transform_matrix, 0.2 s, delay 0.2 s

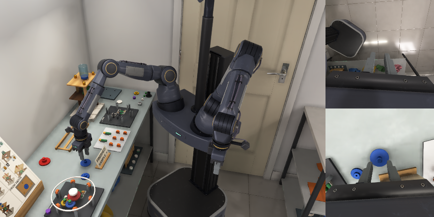R 595 -230 62, 0 0 -100, -88 -47 0, 34. L 321 441 325, 0 0 -100, 86 50 0, 22. Base. Camera 1022 936 1165, -53 -64 -56, -77 63 2
right matrix: 0.469 -0.883 0.002 0.595 -0.883 -0.469 -0.002 -0.230 0.003 -0.001 -1.000 0.062; gripper: 0.034
left matrix: -0.503 0.864 -0.005 0.321 0.864 0.503 0.003 0.441 0.005 -0.003 -1.000 0.325; gripper: 0.022
base: 0.000 0.000 0.000

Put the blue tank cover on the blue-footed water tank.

right matrix: 0.469 -0.883 0.002 0.596 -0.883 -0.469 -0.002 -0.232 0.003 -0.001 -1.000 0.060
left matrix: -0.503 0.864 -0.004 0.321 0.864 0.503 0.003 0.441 0.005 -0.002 -1.000 0.325
